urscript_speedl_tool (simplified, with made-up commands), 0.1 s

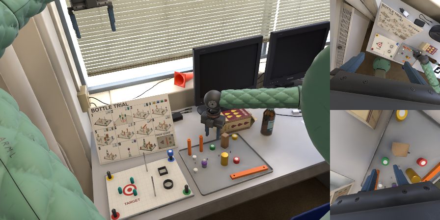R 170 754 909, -1 100 0, 84 1 -54, 46. L -253 170 804, 0 100 0, 89 0 46, 110. Base. Camera 1585, -5 54 84, 100 10 0

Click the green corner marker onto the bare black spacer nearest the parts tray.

right: speedl(in_tool([-0.003, -0.008, 0.129, 0.00, 0.00, 0.00]), a=5)
right: rq_move(149)
left: speedl(in_tool([0.000, 0.000, 0.000, 0.00, 0.00, 0.00]), a=5)
left: rq_move(0)
set_base([0.000, 0.000, 0.00])
